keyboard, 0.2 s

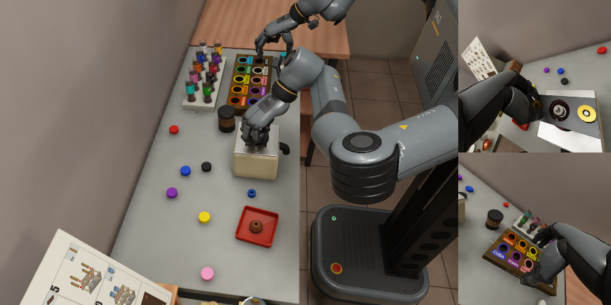R 135 645 968, -1 100 0, -99 -1 16, 73, tips 17 2 123, 28 91 125, 6 91 125, -13 40 67. L 60 664 620, 0 100 0, 86 0 51, 19, tips 17 -27 124, 25 -63 125, 6 -63 125, -13 -41 66. Base. Camera 1642, -2 76 65, 100 2 0

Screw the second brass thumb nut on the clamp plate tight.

L> x3 thumb 0 1 0 index 1 0 0 middle 0 4 0
